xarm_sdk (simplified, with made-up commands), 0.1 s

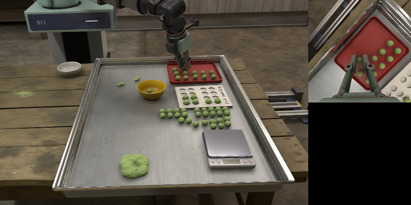R 397 483 34, -26 25 -93, 71 71 -1, 16. Camera 1375 340 494, -85 3 -53, 4 100 -2
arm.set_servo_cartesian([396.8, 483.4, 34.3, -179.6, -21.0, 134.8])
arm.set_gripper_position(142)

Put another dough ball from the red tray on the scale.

arm.set_servo_cartesian([419.4, 485.6, 60.1, -180.1, -20.7, 133.7])
arm.set_gripper_position(134)
